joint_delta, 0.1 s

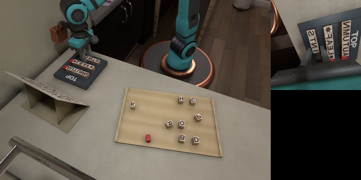R joints 51 7 106 0 66 55, 469 -498 820, 0 0 -100, 96 -27 0, 30. Camera 1045 -190 1363, -61 -8 -79, -15 99 2

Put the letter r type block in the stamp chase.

R498495490500516504500
